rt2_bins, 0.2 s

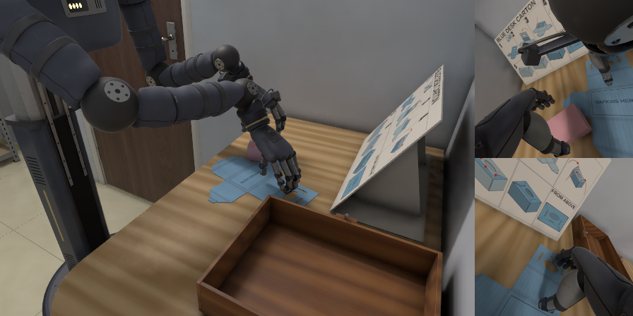R 567 44 37, 0 0 -100, 91 -41 0, 75, tips 15 2 125, 21 92 126, 4 92 125, -12 93 122, -27 94 107. L 476 207 83, 0 0 -100, -99 -14 0, 83, tips 15 2 124, 21 -96 125, 4 -96 125, -12 -97 122, -28 -97 106. Base. Camera 698 -604 478, -30 81 -51, 94 34 0

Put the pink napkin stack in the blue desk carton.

0 128 128 126 128 128 128 54 128 128 128 128 128 128 128 128 128 128 128 128 128 128 128 128 128 127 128 128 128 34 128 128 128 128 128 128 128 128 128 128 128 128 128 128 128 128 128 128
